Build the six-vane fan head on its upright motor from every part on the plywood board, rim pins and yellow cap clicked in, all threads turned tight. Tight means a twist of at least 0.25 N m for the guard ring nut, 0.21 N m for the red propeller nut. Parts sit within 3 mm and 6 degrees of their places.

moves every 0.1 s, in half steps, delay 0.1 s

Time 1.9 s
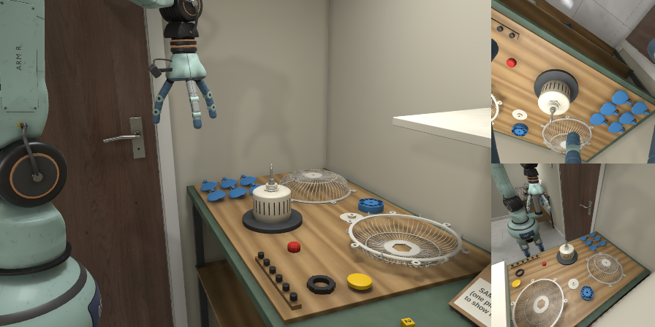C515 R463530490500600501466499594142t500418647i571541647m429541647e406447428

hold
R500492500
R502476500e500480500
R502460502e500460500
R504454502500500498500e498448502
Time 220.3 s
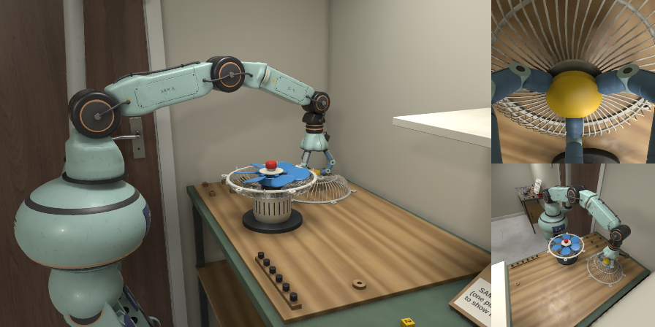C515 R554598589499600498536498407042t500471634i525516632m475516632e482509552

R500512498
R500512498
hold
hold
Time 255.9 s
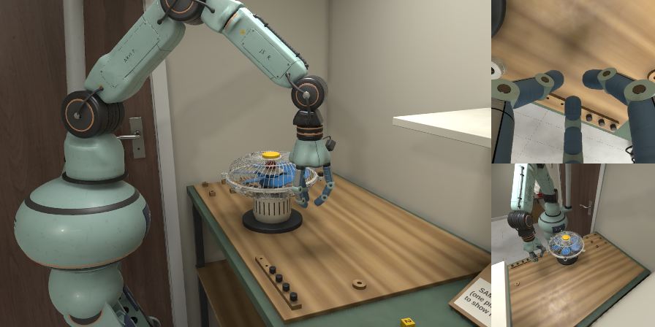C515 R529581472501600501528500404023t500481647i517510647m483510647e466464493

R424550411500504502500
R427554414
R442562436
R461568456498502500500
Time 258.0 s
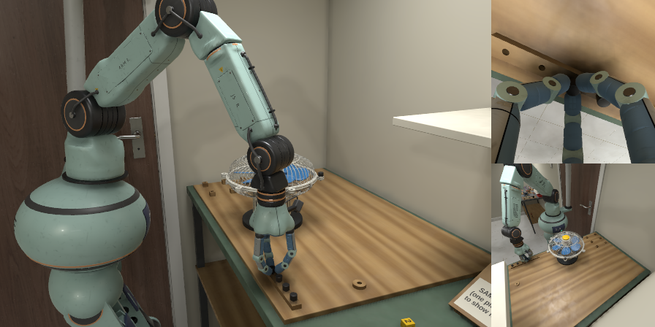C515 R509605449500600500527500404008t500488646i510506646m489506647e467472478

R489434519500482500500
R478424539500472500500
R464428566500468500500
R453440583500468500500
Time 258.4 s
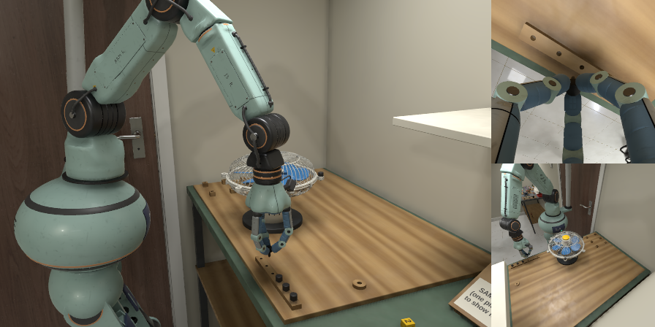C515 R506591455501600500541499409008t500488646i510506646m489506647e458459486

R449444589502466502500
R450444591502466502500
R448444593502466502500
R450446591500468502500
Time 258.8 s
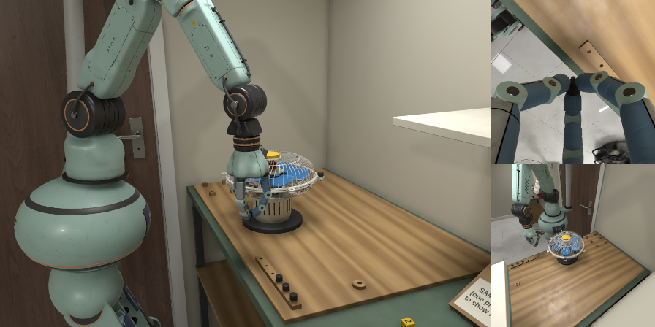C515 R495579474501600500563499422008t500488646i510506646m489506647e445447499

R450446593500466500500
R450448595502464500500
R454452599502466502500
R460458603502466502500
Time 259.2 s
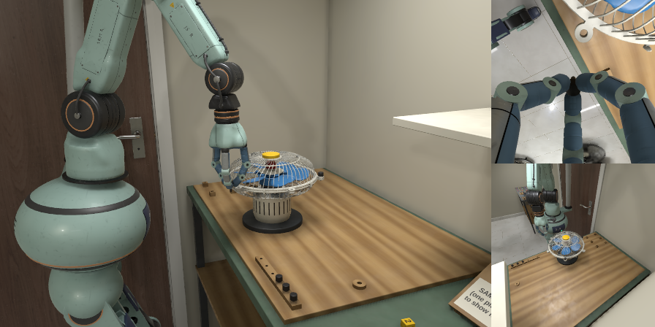C515 R484567495502600500581499441008t500488646i510506646m489506647e427438511

R471470608502464502500
R481484613502462502500
R497504610502464502500
R510520604502468502500
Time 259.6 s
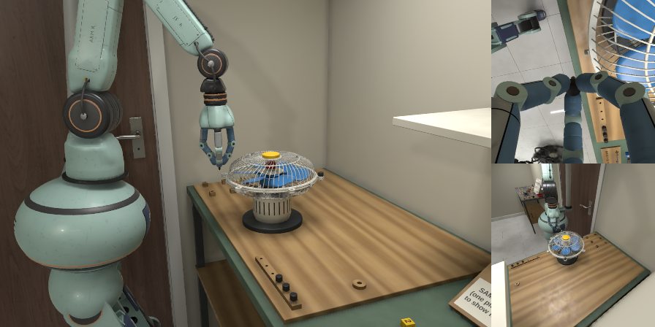C515 R478562518501600499594499465008t500488646i510506646m489506647e419436516

R515528579502478502500
R511528551502486500500
R506518526
R500506508502498500500
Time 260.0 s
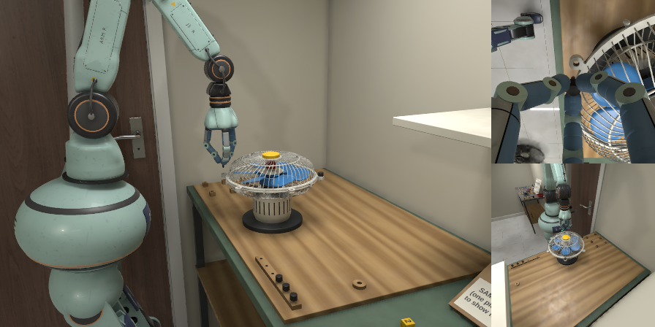C515 R480567533500600500598499480008t500488646i510506646m489506647e427438519

R500500500
hold
R500502500
R500512500
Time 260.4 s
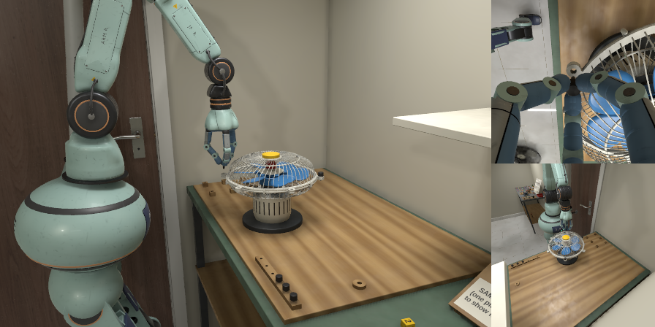C515 R480568533500600500598500480008t500488646i510506646m489506647e427438519

R500520500
R500522500
R498518500
R498512500
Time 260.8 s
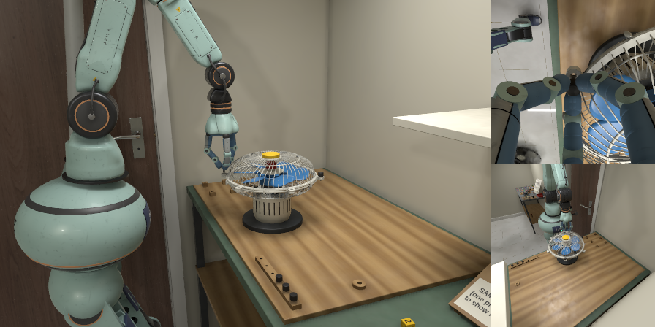C515 R480572533500600500598500480008t500488646i510506646m489506647e430440520

R500504500
hold
hold
hold
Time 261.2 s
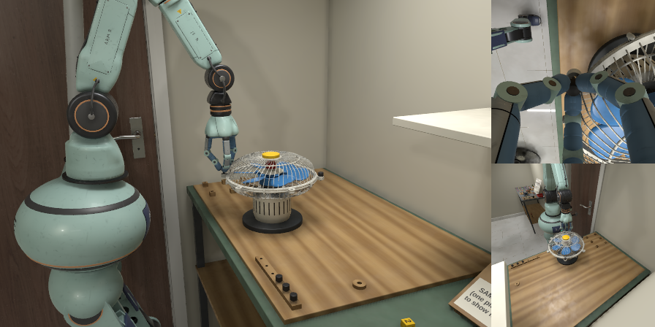C515 R480572533500600500598500480008t500488646i510506646m489506646e431440520

R500512500
R500520500
R500524500
R498524500t500518490i475488482
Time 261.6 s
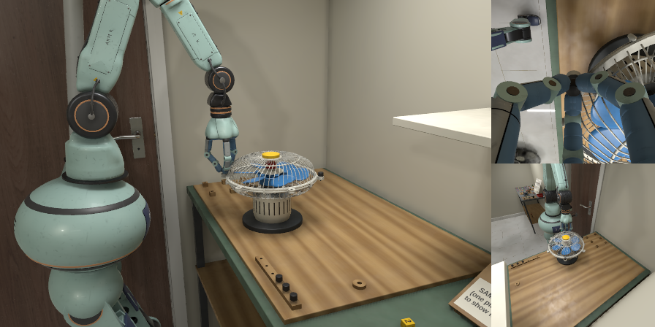C515 R480574533501600500598499480008t500488646i510505646m489506646e432440521

R498522500t500519489i475486482
R500516500
hold
hold
R500504500t500510495i487493492m514492492
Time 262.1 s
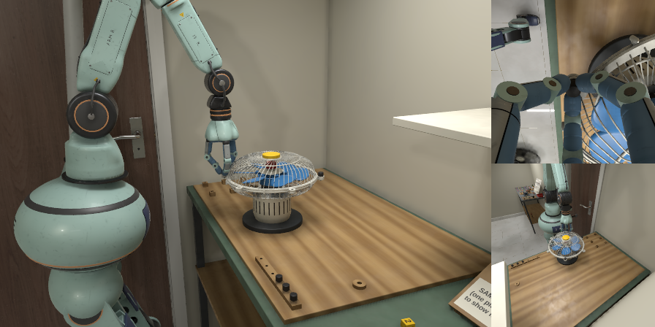C515 R480575533501600500598499480008t500488645i510505645m489506646e433441521

R500492500t500499500i499500500m501500500
R500472500t500498500i501501500m498501500
R498454492500502500500t500496500i503501500m497501500
R493448454500512500500i503502499m497501499
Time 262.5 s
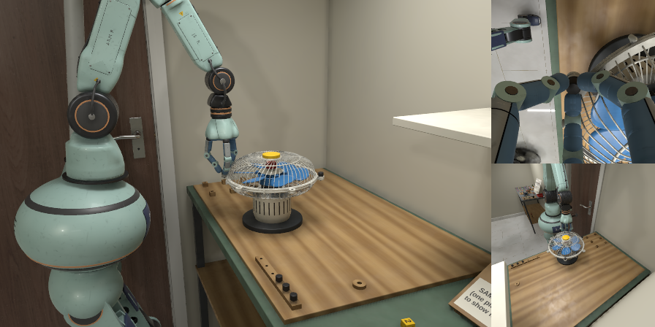C515 R480571533501600500598500480011t500487646i511506646m488507646e428439519

R491456414500522500500t500496500i504502500m496502500
R495470388500530500500t500497500i503502500m497502500
R502486376500534502500t500498501i502502501
R516508375498536502500t500498501i502501501
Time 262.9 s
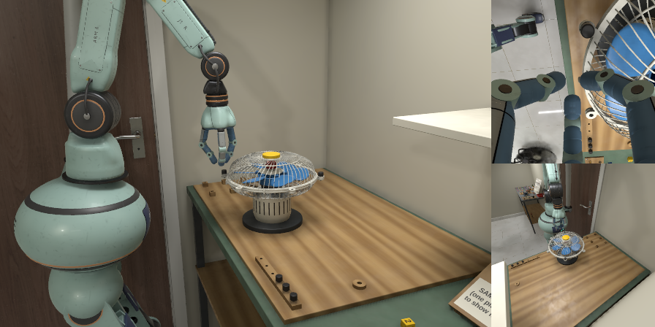C515 R479563514501600501593500463020t500482646i515508646m484508646e421437514

R531530380498536500500
R541546389498534500500
R547556393498532500500m500501500
R552562395498532500500
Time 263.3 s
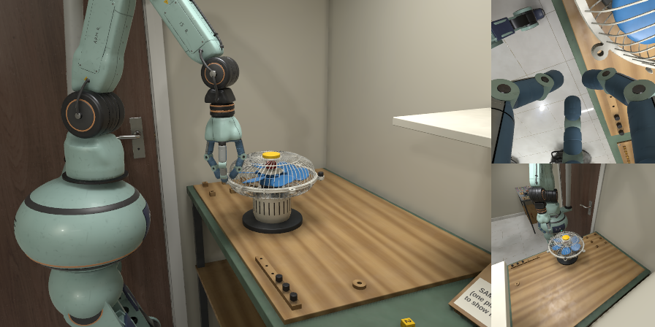C515 R486570489500600501580501441022t500481647i517509647m483509646e436442505

R554564398496532500500
R554564400496532498500
R552566401498532498500
R552566401498532500500
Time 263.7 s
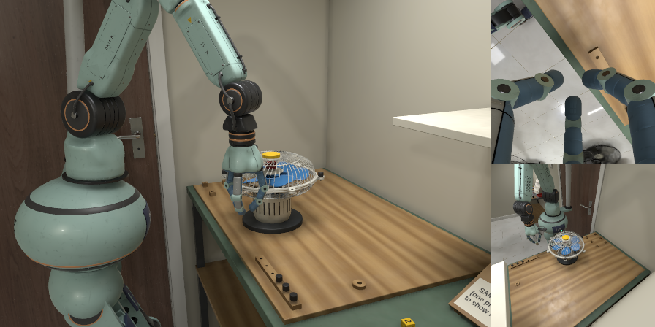C515 R497583468500600501564500423023t500480647i517509647m483510646e453454491

R554566400498532500500
R552566405498530498500
R547566413498528498500
R532564440498520498500
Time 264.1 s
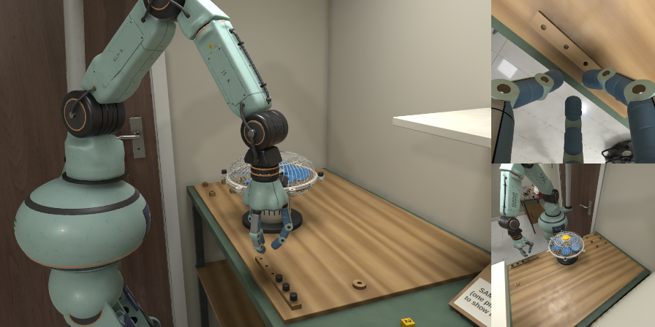C515 R509597447500600501545501411023t500480647i517509647m483510646e465470477

R518556469498510498500
R507534490498504498500
hold
hold
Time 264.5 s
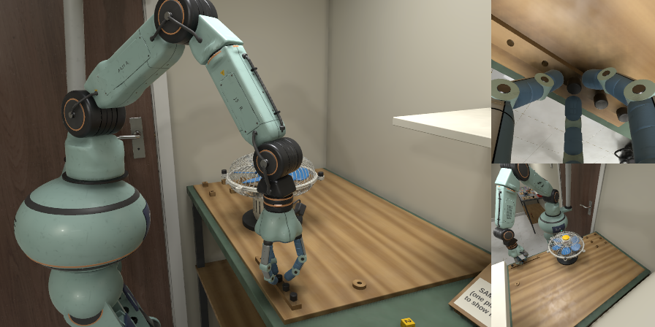C515 R512606440500600500538500408023t500480647i517509647m483510646e468477473

hold
Rt500505500i495498500m503498500
hold
Rt500505500i495498500m503498501
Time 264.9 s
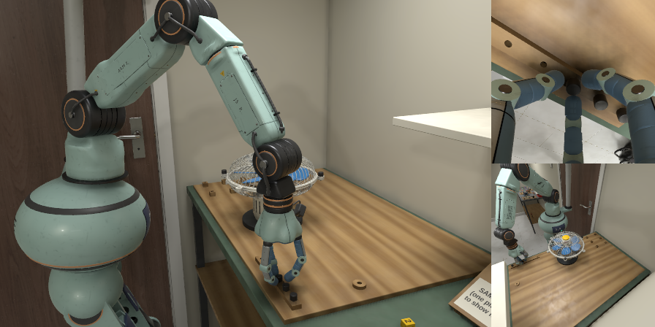C515 R512606440501600500538500408017t500484647i514508647m485509646e468477473

Rt500505500i495497500m504498500
Rt500505500i495497500m504498500
Rt500501499i499499499m501499499
Rt500508495i489494493m510494494
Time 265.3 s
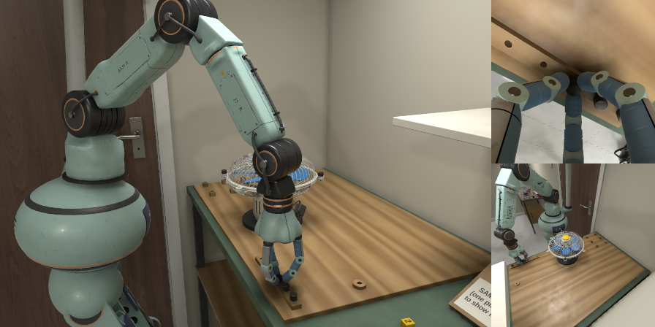C515 R512606440501600500538500408012t500487647i511507648m487508647e468476473

Rt500516491i480488486m520488487
Rt500521487i474485480m526485481
Rt500520488
R500488502i475486481
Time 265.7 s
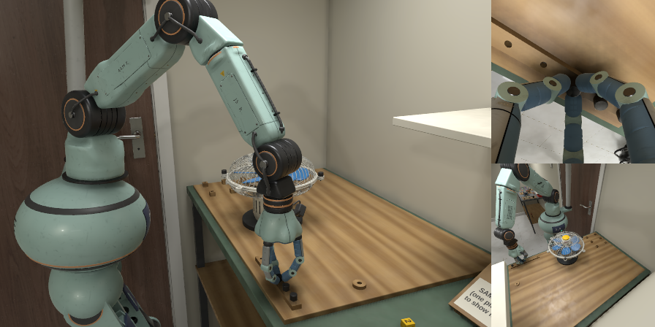C515 R512606440501600500538500408008t500489646i510506646m489507646e468477473

R502468504500498500500
R513452523500494500500
R532444556500486500500
R545442579500480500500
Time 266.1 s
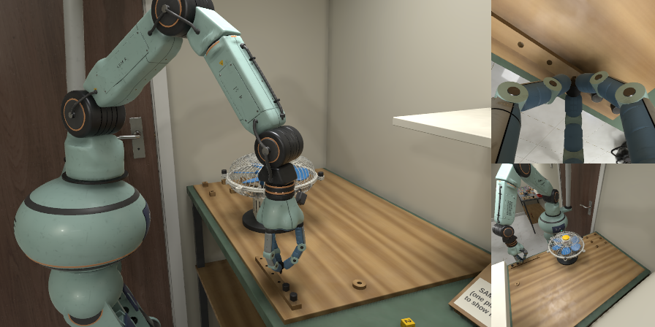C515 R515597446501600500543499410008t500489646i510506646m489507646e466471479

R550442589500478502500
R552440593500476500500
R552440593502476500500
R552440593502476500500
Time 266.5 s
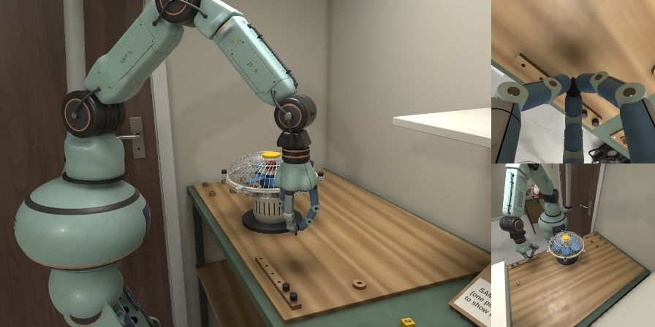C515 R526584466501600500558499419008t500489646i510506646m489507646e466465491

R552440593500476500500
R552440593500476500500
R552440595502476500500
R552442593502476500500
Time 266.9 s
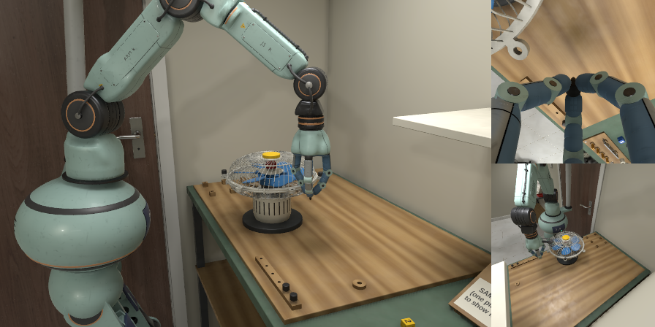C515 R537570487501600500572499431008t500489646i510506646m489507646e466462502

R552442595502476500500
R546446597500476500500
R541452604500474500500
R529464610502472500500
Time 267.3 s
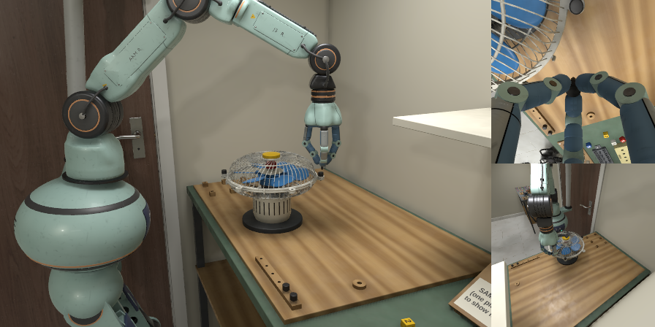C515 R547558508501600499584499445008t500489646i510506646m489507646e467463511

R513478617502470500500
R493496617500472500500t500519489i474487481m524484482
R473518610500474500500
R458532605502474500500
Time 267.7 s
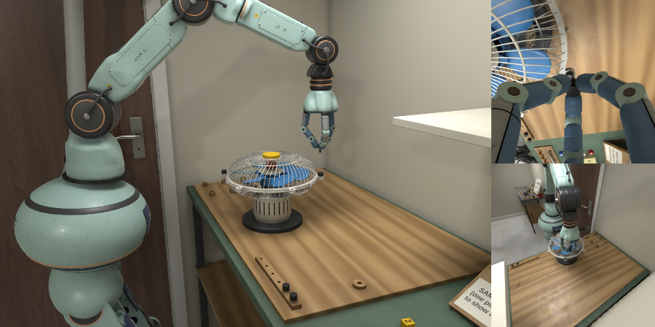C515 R546557533500600499593499464008t500489646i510506646m488507646e467463522

R452540597502476500500
R457540579502480500500
R469538556502486500500
R482526531
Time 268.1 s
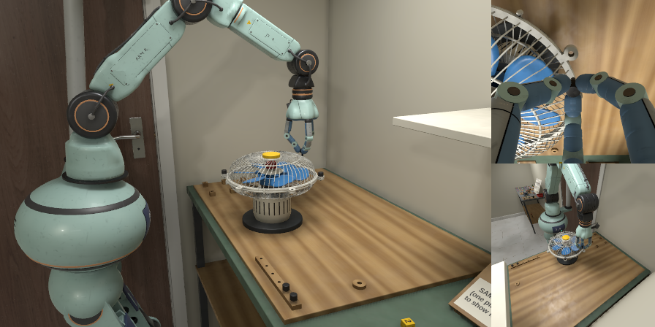C515 R537566551501600500598499479008t500489646i510506646m488507646e464462530

R493512510500498500500
hold
hold
R502510500
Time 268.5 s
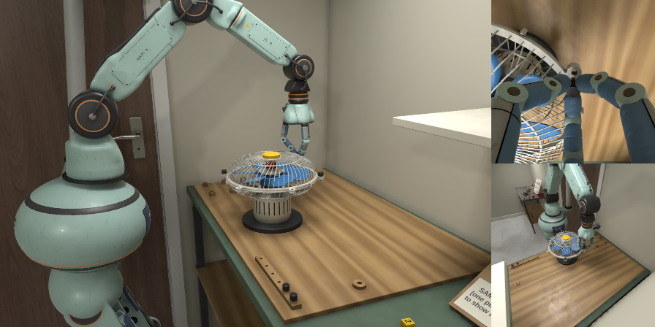C515 R536567552501600500598499480008t500489646i510506646m488507646e464463531

R502520500
R502522500
R500520500
hold
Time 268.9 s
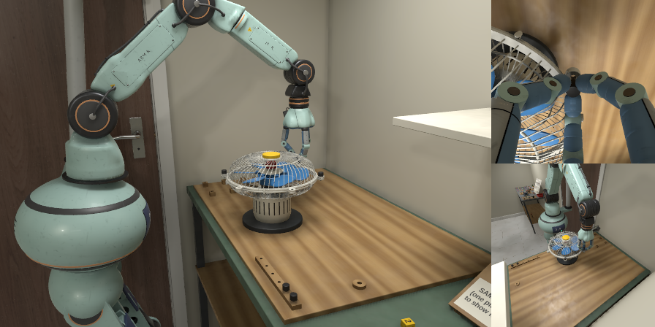C515 R537572552501600500598499480008t500489646i510506646m488507646e466464531

hold
R500504500
hold
hold
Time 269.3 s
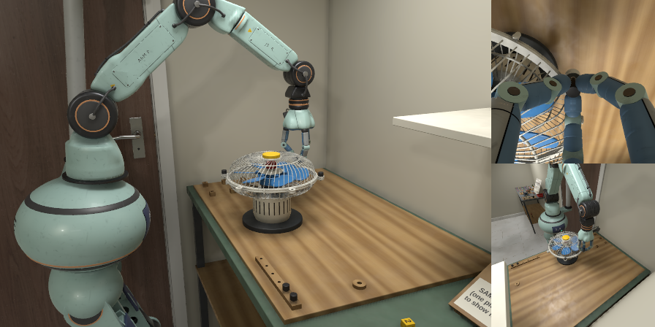C515 R537572552501600500598499480008t500489646i510506646m488507646e466464531

R500512500
R500520500
R500526500
R500526500
